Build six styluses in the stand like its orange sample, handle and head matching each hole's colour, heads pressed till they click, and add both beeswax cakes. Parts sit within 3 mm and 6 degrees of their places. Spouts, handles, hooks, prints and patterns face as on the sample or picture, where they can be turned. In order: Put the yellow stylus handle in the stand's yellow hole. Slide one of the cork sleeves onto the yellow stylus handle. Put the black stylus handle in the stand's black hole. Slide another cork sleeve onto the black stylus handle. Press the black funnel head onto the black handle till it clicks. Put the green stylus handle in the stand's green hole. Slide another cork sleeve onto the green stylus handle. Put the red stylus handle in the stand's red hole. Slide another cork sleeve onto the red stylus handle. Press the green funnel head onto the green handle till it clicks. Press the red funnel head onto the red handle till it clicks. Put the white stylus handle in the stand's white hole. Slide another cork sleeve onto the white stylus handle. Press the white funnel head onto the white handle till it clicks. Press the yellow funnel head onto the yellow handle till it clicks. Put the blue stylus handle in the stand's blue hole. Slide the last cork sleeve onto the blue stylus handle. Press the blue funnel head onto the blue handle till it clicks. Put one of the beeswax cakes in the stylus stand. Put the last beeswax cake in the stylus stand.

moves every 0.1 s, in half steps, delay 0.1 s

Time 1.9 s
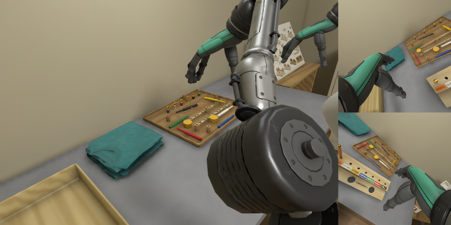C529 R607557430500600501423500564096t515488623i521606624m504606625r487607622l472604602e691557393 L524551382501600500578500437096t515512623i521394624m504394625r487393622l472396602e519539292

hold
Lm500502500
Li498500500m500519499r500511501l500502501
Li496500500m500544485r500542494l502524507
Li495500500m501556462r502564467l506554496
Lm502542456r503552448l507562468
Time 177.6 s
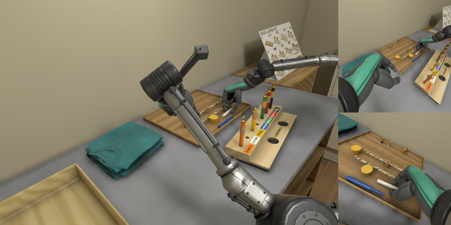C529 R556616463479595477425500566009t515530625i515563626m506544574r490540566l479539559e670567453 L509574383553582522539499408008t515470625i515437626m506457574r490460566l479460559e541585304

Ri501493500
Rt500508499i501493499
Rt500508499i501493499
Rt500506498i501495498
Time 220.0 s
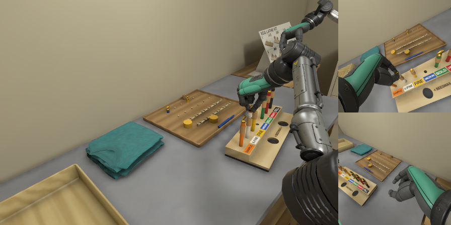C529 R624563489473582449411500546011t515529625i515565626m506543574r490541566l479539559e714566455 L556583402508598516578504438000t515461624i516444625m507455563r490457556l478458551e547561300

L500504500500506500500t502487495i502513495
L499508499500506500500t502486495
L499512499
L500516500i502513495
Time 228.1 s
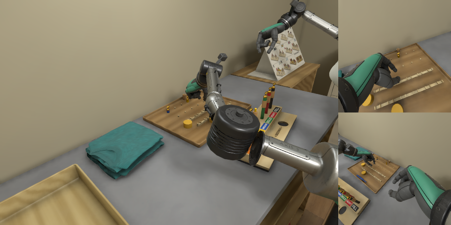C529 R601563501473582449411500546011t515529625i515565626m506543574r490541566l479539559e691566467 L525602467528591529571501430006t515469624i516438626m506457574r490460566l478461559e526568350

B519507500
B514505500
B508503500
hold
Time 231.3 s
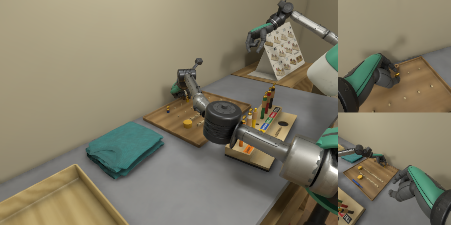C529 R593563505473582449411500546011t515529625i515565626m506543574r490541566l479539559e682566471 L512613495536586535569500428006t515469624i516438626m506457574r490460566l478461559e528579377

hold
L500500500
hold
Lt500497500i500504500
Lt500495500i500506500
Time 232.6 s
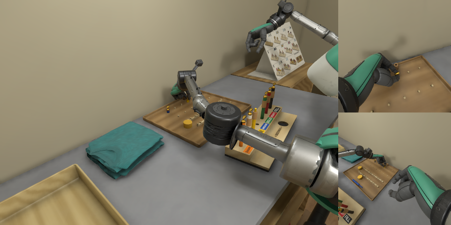C529 R593563505473582449411500546011t515529625i515565626m506543574r490541566l479539559e682566471 L512614495536586535569500428000t515463624i516445626m506457572r490460564l479460558e528580377

Lm500500497l500499498
hold
Lt500496499r500499498
hold
L500496500
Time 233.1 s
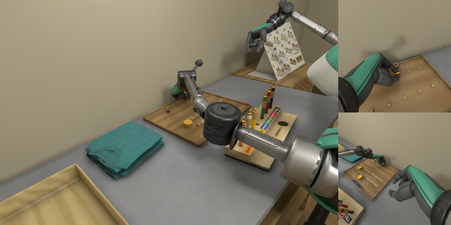C529 R593563505473582449411500546011t515529625i515565626m506543574r490541566l479539559e682566471 L512614495536586535569500428000t515463624i517445626m506457569r490459562l478460555e528580377

L500488500
L503476497
L507466485500498500500
L513460471
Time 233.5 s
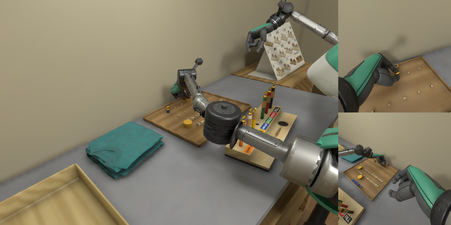C529 R593563506473582449411500546011t515529625i515565626m506543574r490541566l479539559e682566471 L512611495536586535569500428000t515463624i517445626m506457569r490459561l478459555e527578375

L523458449500496500500
L534458428500494500500e458462421
L538456416500494500500e460460413
L543454412500494500500e469464416
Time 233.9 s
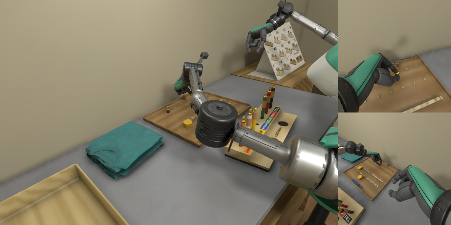C529 R592564506473582449411500546011t515529625i515565626m506543574r490541566l479539559e682566471 L517603485535586537572501430000t515463624i517445626m506457569r490459561l478459555e521572365

L544456410500494500500t501494498i500506498m500499499l500500499e476470418
L543454412500496500500t501493498m500499498r500499498l500500498e482472423
L543452412500496500500i501507497m500500497e489476425
L543456412500494500500t501492497i501508497m500500497r500499497l500499498e493480429
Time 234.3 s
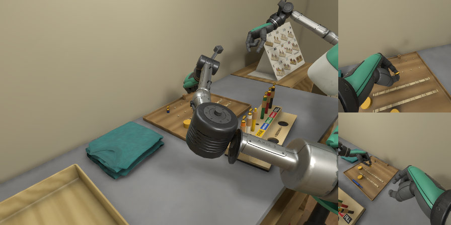C529 R593563505473582449411500546011t515529625i515565626m506543574r490541566l479539559e682566471 L527592464532586540575502434000t515463624i516445626m506456567r490458560l478459554e514564343

L543452412500494500500m500500497l500499498
L543452412500496500500r500499498
L538460421499496499500m500499498r500499498
L532466435499496499500
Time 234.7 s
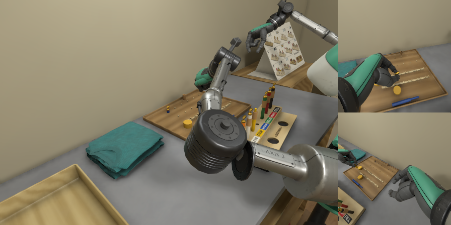C529 R593563505473582449411500546011t515529625i515565626m506543574r490541566l479539559e682566471 L535583447530586542578503438000t515463624i516445625m507456564r490458557l478458552e514562332

L522476454
L515486469e505492479
L507492485499500501500t501494498i501506498
Lt501497499i501504499m500501501r500500501
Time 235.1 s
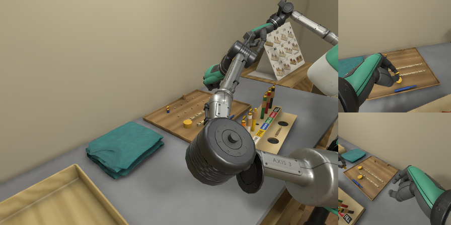C529 R593563505473582449411500546011t515529625i515565626m506543574r490541566l479539559e682566471 L540578436530586542579503439000t515463624i516445625m507455563r490457556l478458551e515560323

Li501503499m500501503r500501502l501501502
L500500500r500501503
Lm500501503r500501503l501501502 B499500500
B491500500
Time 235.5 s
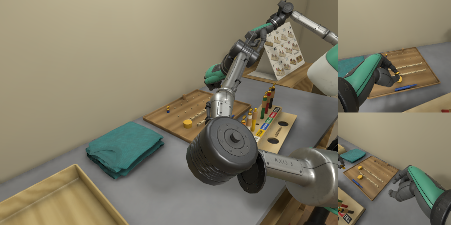C529 R593564505473582449411500546011t515529625i515565626m506543574r490541566l479539559e682566471 L540578436529586542579503439000t516463624i517445626m507456566r490458558l479459553e515560324

B477500500
B461500500
B450500500
B446500500
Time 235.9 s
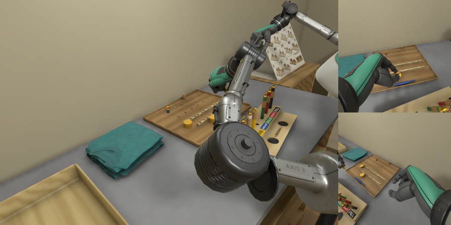C529 R600564497474582449411500546011t515529625i515565626m506543574r490541566l479539559e692566460 L547578428529586542579502439000t516463624i517445626m507456567r490458560l479460554e525560313

B449500500
B457500500
B471500500
B487500500
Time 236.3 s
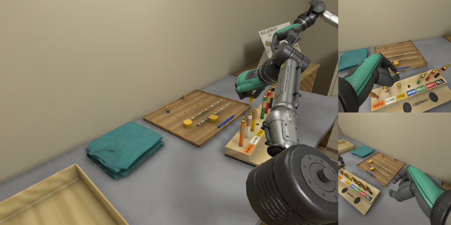C529 R614563482473582449411499546011t515529625i515565626m506543574r490541566l479539559e703566449 L561577413529586542579503439000t516463624i517445625m507456567r490458560l479460554e536560301

hold
hold
hold
hold
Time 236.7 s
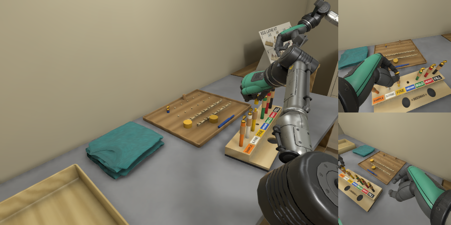C529 R615564481473582449411500546011t515529625i515565626m506543574r490541566l479539559e705566446 L563578411529586542579503439000t516463624i517445626m507456567r490458560l479460554e538560299

hold
hold
hold
hold
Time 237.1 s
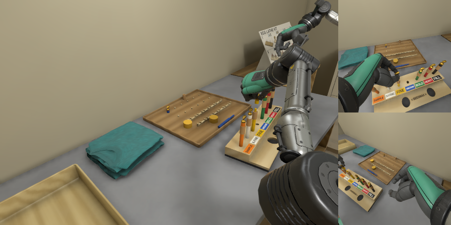C529 R616563480473582449411500546011t515529625i515565626m506543574r490541566l479539559e705566446 L563578411529586542579503439000t516463624i517445625m507456567r490458560l479460554e538560298

hold
L501504499
L501512501
L501516501
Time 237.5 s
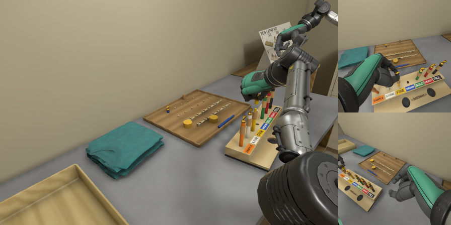C529 R616563480473582449411500546011t515529625i515565626m506543574r490541566l479539559e705566446 L563579411529586542579503439000t516463624i517445625m507456567r490458560l479460554e538561299

L500514500501502499500
hold
hold
hold
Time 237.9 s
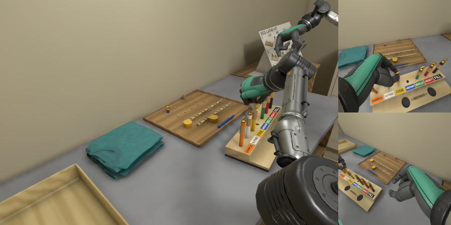C529 R616563480473582449411500546011t515529625i515565626m506543574r490541566l479539559e705566446 L563581411530585542579503439000t516463624i517445625m507456567r490458560l479460554e537562298

hold
L501502501499498501500
L503506500497498503500
L503508500497500503500
L500506500
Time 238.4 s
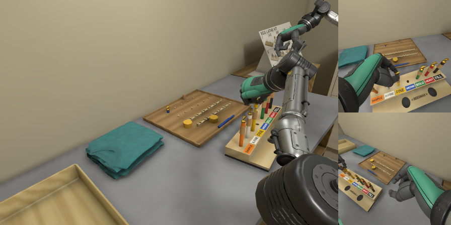C529 R616563480473582449411500546011t515529625i515565626m506543574r490541566l479539559e705566446 L563582411528586541579503439000t516463624i517445625m507456567r490458560l479460554e537561299

L500506500
L501506499
hold
hold
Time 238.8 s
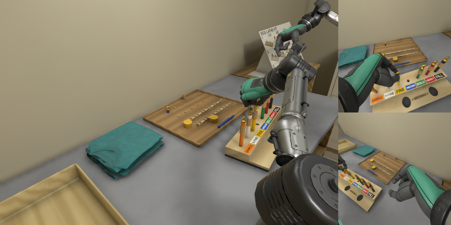C529 R616563480473582449411500546011t515529625i515565626m506543574r490541566l479539559e705566446 L563583411528587541579503439000t516463624i517445625m507456567r490458560l479460554e537562299

hold
L500502500500502500500t501495499i500505498
L499506501500504500500t501493498i500507497m500499499r500500499
L499508501500504500500t502491498i501509497m500499498r500499498l500499499
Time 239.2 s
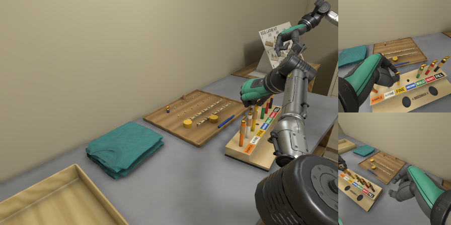C529 R616563480473582449411500546011t515529625i515565626m506543574r490541566l479539559e705566446 L563583411529587541579503438000t516463624i516445625m507456567r490458560l479460554e537562299

L500512500499504499500t501490497i501510497m500500497r500499497l500499498
L500516500t501489496i502511496m500500497
L500518500t500488495i502513495m500499498l500499498
L500522500t500487496r499499499
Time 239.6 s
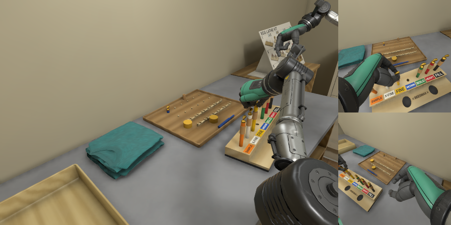C529 R616563480473582449411500546011t515529625i515565626m506543574r490541566l479539559e705566446 L563585411530586541577503437000t517462624i516446625m507455564r490457557l478459552e537563298

L500524500
L500526500t499490497i502510496
L500524500t499492498i501507498
L500526500497500500500t498494498i501506498m500501502r500501501l501501502
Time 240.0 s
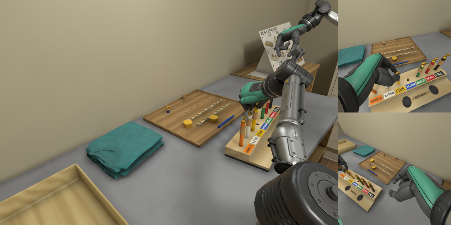C529 R616563480473582449411499546011t515529625i515565626m506543574r490541566l479539559e705566446 L563586411530586541577504437000t518462624i517446625m507455563r489457556l478458551e536564298

L500528503m500501503r500501503
L500528503
Lm500501502r500501502l500501502
L500524500
L501522501
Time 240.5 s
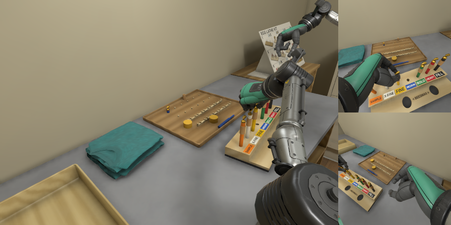C529 R616563480473582449411500546011t515529625i515565626m506543574r490541566l479539559e705566446 L563586411530586542577504437000t518463624i517446625m507456567r490458560l478460554e536564297

L500518503
L501514501
L501508501
L501502501
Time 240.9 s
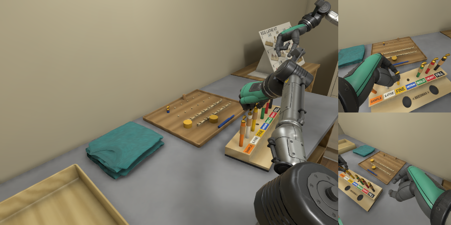C529 R616563480473582449411500546011t515529625i515565626m506543574r490541566l479539559e705566446 L563586411530586541577504437000t517463624i517446625m507457567r490459560l478460554e536564298

L500498500
L500496500
L500494500t500492498i501508498e503492500
L500494500t501491497i501509497m500499499r500500499l501499499e504490501
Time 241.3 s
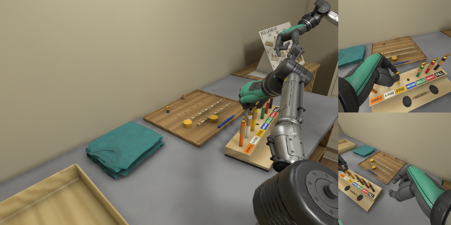C529 R616563480473582449411500546011t515529625i515565626m506543574r490541566l479539559e705566446 L563585411530587540577503436000t516463624i516446625m507457567r490459560l478460554e537563298

Lt501495498i501506498m500499498r500499498
hold
L500500500t501494498
Li501505498
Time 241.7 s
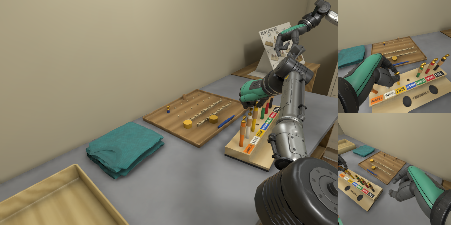C529 R616563480473582449411500546011t515529625i515565626m506543574r490541566l479539559e705566446 L563585411530587540577503436000t516464624i516446625m507455565r490458558l479459553e537563298

Lt501494499i500504499
L501504499t501495499i500503499m500500501r500500501
L501506499t501496499r500501501l500501501
Lm500501502
L500502500r500501501
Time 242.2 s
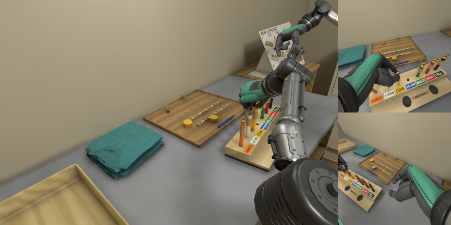C529 R616563480473582449411500546011t515529625i515565626m506543574r490541566l479539559e705566446 L563586411530587540577503436000t516463624i516446625m507456566r490458559l478459554e537563298

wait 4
L500502500
hold
hold
L500502500500502500500
L499502501500506500500
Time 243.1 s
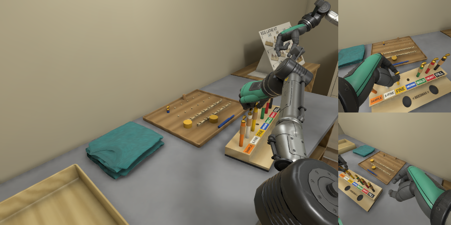C529 R616563480473582449411500546011t515529625i515565626m506543574r490541566l479539559e705566446 L563586411530587540577503436000t517464624i516446625m507456567r490459560l478460554e537563298

L499502501500506500500
L499502501500506500500
R500500500
hold
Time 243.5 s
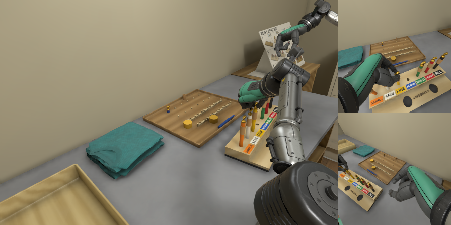C529 R616563480473582449411500546011t515529625i515565626m506543574r490541566l479539559e705566446 L563586412532586539574503433000t517464624i516446625m507456567r490459560l478460554e536564298

hold
L500502500500502500500
L500502500500504500500
L500500500500506500500
L499500501500508500500
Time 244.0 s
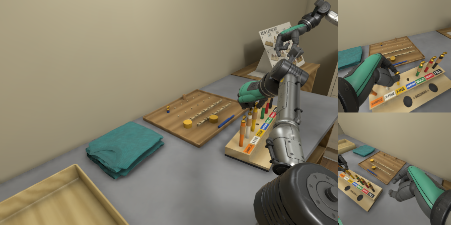C529 R616563480473582449411500546011t515529625i515565626m506543574r490541566l479539559e705566446 L563586412533586538572503431000t517464624i516446625m507456567r490459560l478460554e536565297

L499500501500508500500
hold
L501500499500502500500
hold
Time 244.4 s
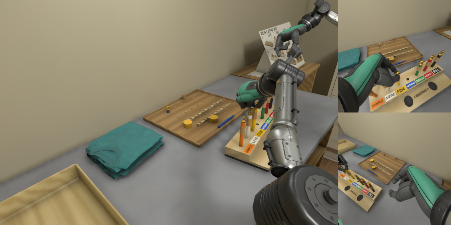C529 R616563480473582449411500546011t515529625i515565626m506543574r490541566l479539559e705566446 L563586412534586537570503428000t517464624i516446625m507456567r490459560l478460554e536565297

hold
hold
R489506494 Lt500498499i500502499
R476516487501502499500 Lt499500500i500501500
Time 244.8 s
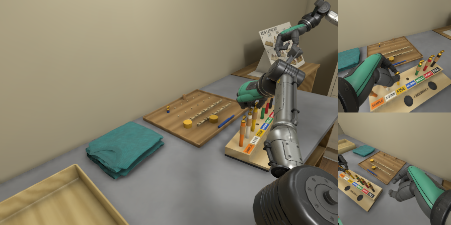C529 R615564480473582449411500546011t515529625i515565626m506543574r490541566l479539559e705566446 L563586412534586537570503428000t517464624i516446625m507456567r490459560l478460554e536565297

R459526478506506497500 L499498499t500501500i500499500
R447532471507508496500 L499496499t500502500i500498500
R433540465507508496500 L496486496t500502500i499497500
R424544462507508496500 L493476493t500503500i499496500
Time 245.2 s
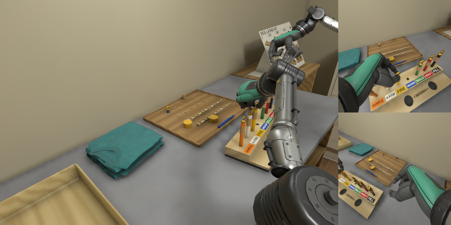C529 R604571474473585454414500550011t515529625i515565626m506543574r490541566l479539559e704567447 L563585411534586537570503428001t517466624i516444625m507456567r490459560l478460554e536565297

R421548459509510494500e479492501 L479466484500504500500t500505500i499493500m500500502r500500502l500500502
R423548458509510494500e473488501 L461464474500506500500t499504500r500501503l501501504
R423546458510510496500e463486502 L440474461501510499500t499502500m500500502r500502503
R421548459509510494500 L422484453501514496500t499500500m500500502r500501503
